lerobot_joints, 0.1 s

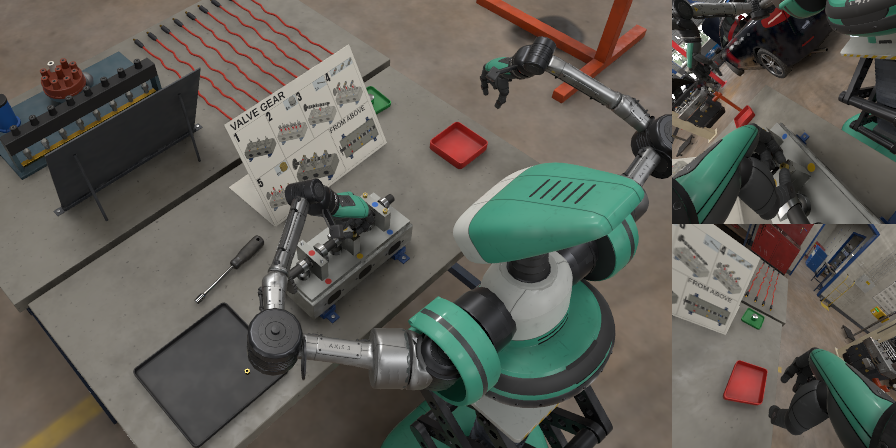R joints 122 87 -88 114 -102 86 -140, 472 -400 252, -1 0 -100, 97 -26 -1, 22, tips 15 21 124, 16 72 125, 6 44 74, -10 40 66, -21 39 60. L joints 111 52 -96 106 128 -68 -54, 430 88 156, -1 0 -100, 22 98 0, 0, tips 18 -35 105, 19 -56 107, 6 -43 71, -10 -40 63, -21 -39 57. Torso joints 227. Base. Camera -257 697 1404, 47 -38 -80, -65 -76 -2
{"right_j1.pos": 122.2, "right_j2.pos": 86.7, "right_j3.pos": -87.8, "right_j4.pos": 113.8, "right_j5.pos": -102.5, "right_j6.pos": 85.6, "right_j7.pos": -139.7, "right_grip.pos": 23, "right_thumb_x.pos": 15.2, "right_thumb_y.pos": 20.7, "right_thumb_z.pos": 124.3, "right_index_x.pos": 15.6, "right_index_y.pos": 72.4, "right_index_z.pos": 125.1, "right_middle_x.pos": 6.1, "right_middle_y.pos": 43.7, "right_middle_z.pos": 74.0, "right_ring_x.pos": -9.6, "right_ring_y.pos": 39.8, "right_ring_z.pos": 66.3, "right_little_x.pos": -20.8, "right_little_y.pos": 39.1, "right_little_z.pos": 60.0, "left_j1.pos": 111.1, "left_j2.pos": 52.1, "left_j3.pos": -95.9, "left_j4.pos": 105.7, "left_j5.pos": 128.3, "left_j6.pos": -68.5, "left_j7.pos": -54.2, "left_grip.pos": 0, "left_thumb_x.pos": 17.5, "left_thumb_y.pos": -34.8, "left_thumb_z.pos": 105.5, "left_index_x.pos": 18.6, "left_index_y.pos": -55.8, "left_index_z.pos": 107.3, "left_middle_x.pos": 6.2, "left_middle_y.pos": -43.2, "left_middle_z.pos": 70.9, "left_ring_x.pos": -9.5, "left_ring_y.pos": -40.1, "left_ring_z.pos": 63.0, "left_little_x.pos": -21.0, "left_little_y.pos": -38.8, "left_little_z.pos": 57.0, "t1.pos": 226.6, "forward.pos": 0.0, "left.pos": 0.0, "turn_left.pos": 0.0}

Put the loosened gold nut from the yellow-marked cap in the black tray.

{"right_j1.pos": 122.2, "right_j2.pos": 86.8, "right_j3.pos": -87.8, "right_j4.pos": 114.0, "right_j5.pos": -102.5, "right_j6.pos": 85.7, "right_j7.pos": -139.7, "right_grip.pos": 23, "right_thumb_x.pos": 15.2, "right_thumb_y.pos": 20.8, "right_thumb_z.pos": 124.3, "right_index_x.pos": 15.6, "right_index_y.pos": 72.5, "right_index_z.pos": 125.1, "right_middle_x.pos": 6.1, "right_middle_y.pos": 43.7, "right_middle_z.pos": 74.0, "right_ring_x.pos": -9.7, "right_ring_y.pos": 39.7, "right_ring_z.pos": 66.2, "right_little_x.pos": -20.6, "right_little_y.pos": 39.1, "right_little_z.pos": 60.1, "left_j1.pos": 112.2, "left_j2.pos": 54.1, "left_j3.pos": -96.7, "left_j4.pos": 108.7, "left_j5.pos": 125.8, "left_j6.pos": -65.3, "left_j7.pos": -47.6, "left_grip.pos": 0, "left_thumb_x.pos": 17.8, "left_thumb_y.pos": -40.6, "left_thumb_z.pos": 102.4, "left_index_x.pos": 20.1, "left_index_y.pos": -49.1, "left_index_z.pos": 104.0, "left_middle_x.pos": 6.2, "left_middle_y.pos": -43.2, "left_middle_z.pos": 67.9, "left_ring_x.pos": -9.6, "left_ring_y.pos": -40.1, "left_ring_z.pos": 60.9, "left_little_x.pos": -20.3, "left_little_y.pos": -39.3, "left_little_z.pos": 55.3, "t1.pos": 226.6, "forward.pos": 0.1, "left.pos": 0.0, "turn_left.pos": 0.0}
